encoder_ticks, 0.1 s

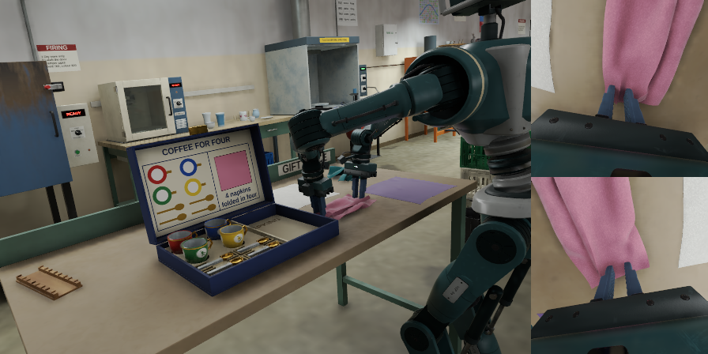R joints 82 12 -112 85 -95 58 -14, 441 14 16, 1 15 -99, 100 -2 1, 19. L joints 71 52 -97 99 -99 64 -43, 440 228 15, 0 -15 -99, -100 1 0, 18. Torso joints 420. Base. Camera -376 1125 449, 75 -62 -24, -66 -75 -10
2980,2189,778,3017,972,2707,1888,19,2860,2641,941,3171,917,2775,1560,18,420,0,0,2048

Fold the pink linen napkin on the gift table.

2979,2188,777,3016,971,2706,1887,11,2859,2640,941,3170,916,2774,1559,12,419,0,0,2048
